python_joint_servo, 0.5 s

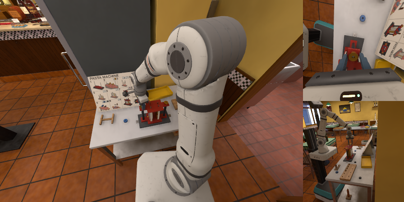R joints -27 13 121 0 46 93, 432 193 191, 0 0 -100, 91 42 0, 38. Torso joints 532. Base. Camera 2 147 721, 66 -3 -75, -4 -100 0
arm.servo_j([-0.479, 0.224, 2.112, -0.002, 0.806, 1.622])
arm.gripper.move(0.038)
torso.move(0.532)
base.move(0.000, 0.000, 0.000)

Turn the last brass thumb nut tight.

arm.servo_j([-0.479, 0.223, 2.112, -0.002, 0.805, 0.521])
